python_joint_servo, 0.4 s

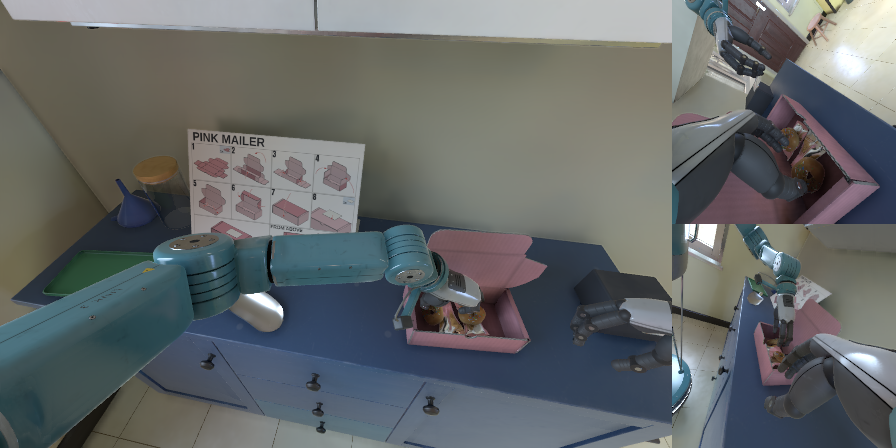R joints 7 73 -6 100 116 -66 -53, 396 -358 922, -10 24 -97, 53 84 15, 40, tips 15 21 125, 21 76 126, 4 76 125. L joints 70 3 -84 81 53 -49 -10, 471 -147 862, 26 -2 -96, -9 99 -4, 55, tips 15 -11 125, 21 -81 125, 4 -82 126. Torso joints 303. Base. Head 10 44. Camera 151 14 1362, 71 13 -69, 18 -98 0
right.servo_j([0.128, 1.279, -0.099, 1.753, 2.024, -1.157, -0.932])
right.gripper.move(0.040)
right.move_thumb(0.015, 0.021, 0.125)
right.move_index(0.021, 0.076, 0.126)
right.move_middle(0.004, 0.076, 0.125)
left.servo_j([1.213, 0.050, -1.460, 1.415, 0.924, -0.852, -0.167])
left.gripper.move(0.055)
left.move_thumb(0.015, -0.011, 0.125)
left.move_index(0.021, -0.081, 0.125)
left.move_middle(0.004, -0.082, 0.126)
torso.move(0.303)
base.move(0.000, 0.000, 0.000)
head.move(0.176, 0.767)

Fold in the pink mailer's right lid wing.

right.servo_j([0.192, 1.246, -0.142, 1.685, 2.043, -1.180, -0.831])
right.gripper.move(0.019)
right.move_thumb(0.016, 0.030, 0.122)
right.move_index(0.021, 0.066, 0.124)
right.move_middle(0.004, 0.069, 0.124)
left.servo_j([1.167, 0.279, -1.389, 1.622, 1.041, -0.638, -0.319])
left.move_middle(0.004, -0.083, 0.125)
